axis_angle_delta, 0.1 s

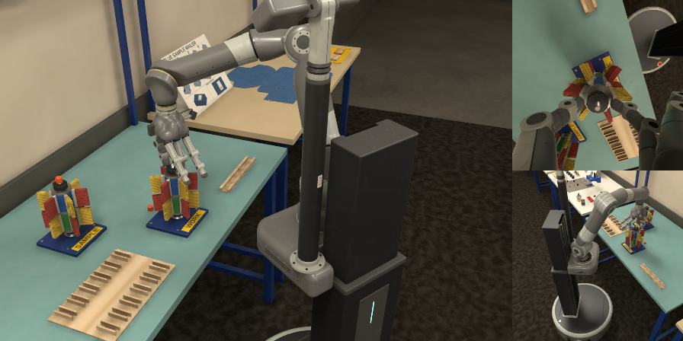R 445 272 210, 1 0 -100, -99 -10 -1, 45, tips 0 -36 176, 30 123 159, 0 33 178, -30 124 157. Base. Camera -800 831 986, 70 -49 -51, -58 -82 -1

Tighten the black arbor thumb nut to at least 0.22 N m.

position: 0.0 0.0 -0.1; rotation: 0.02 0.10 -1.00 0.1; gripper: 4.6; thumb: 0.0 0.0 0.0; index: 0.0 0.2 -0.2; middle: 0.0 0.0 0.0; ring: 0.0 -0.1 0.0
